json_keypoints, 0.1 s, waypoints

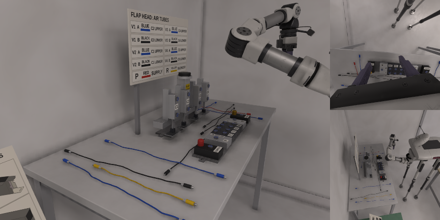R 442 -309 1204, -7 -3 -100, -30 95 -1, 76. Base. Camera 350 891 1300, 50 -82 -28, -85 -53 1
{"arm": {"points": [451.0, -305.0, 1323.1, 456.3, -354.7, 1203.9, 427.9, -263.2, 1203.1]}, "base": [0.0, 0.0, 0.000]}

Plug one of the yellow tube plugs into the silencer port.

{"arm": {"points": [496.8, -240.2, 1316.6, 495.1, -269.4, 1197.7, 470.6, -227.5, 1197.6]}, "base": [0.2, -0.2, 0.001]}
